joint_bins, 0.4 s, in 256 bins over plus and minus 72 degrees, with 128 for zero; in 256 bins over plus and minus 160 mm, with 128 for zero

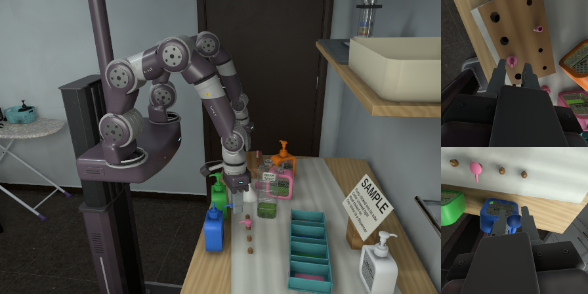R joints 3 15 43 97 -1 25 -30, 403 -207 169, 1 0 -100, 46 -89 1, 24. L joints 20 9 59 91 -29 16 76, 373 332 136, 7 17 -98, 92 -38 0, 30. Torso joints 840. Base. Camera 518 -1069 742, -16 90 -40, 99 17 -3

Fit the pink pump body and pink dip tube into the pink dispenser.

122 103 129 152 129 127 133 0 128 128 128 128 128 128 128 82 128 128 128 128
